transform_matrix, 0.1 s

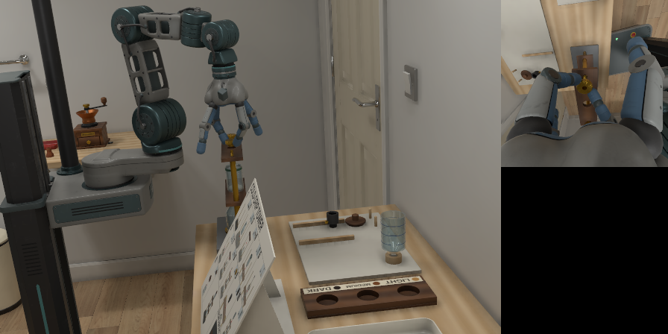R 388 -216 316, 0 1 -100, -53 85 1, 23, tips 0 -21 157, 98 0 156, 0 21 157, -97 0 156. Base. Camera 177 -1686 692, 16 94 -29, 98 -20 -8
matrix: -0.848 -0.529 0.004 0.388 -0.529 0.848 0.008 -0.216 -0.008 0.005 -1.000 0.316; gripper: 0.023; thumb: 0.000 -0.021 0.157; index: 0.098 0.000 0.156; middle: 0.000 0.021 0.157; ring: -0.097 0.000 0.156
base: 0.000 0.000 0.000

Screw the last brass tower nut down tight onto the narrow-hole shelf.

matrix: -0.848 -0.531 -0.002 0.388 -0.531 0.848 0.009 -0.217 -0.003 0.009 -1.000 0.310; gripper: 0.008; thumb: 0.000 -0.012 0.153; index: 0.097 0.000 0.156; middle: 0.000 0.004 0.148; ring: -0.098 0.000 0.156
